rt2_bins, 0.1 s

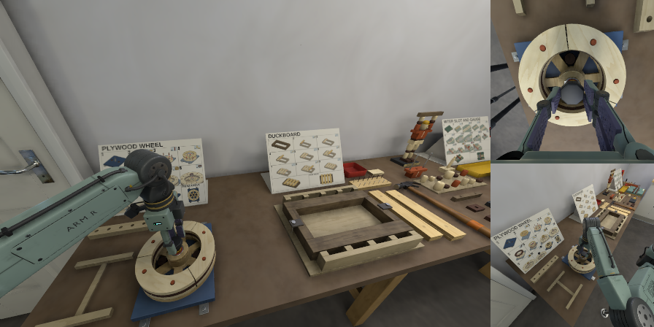R 582 116 110, 0 0 -100, 99 -11 0, 39. Base. Camera 245 -19 534, 85 -19 -49, -21 -98 0

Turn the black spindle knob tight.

0 128 128 128 128 128 84 253 128 128 128
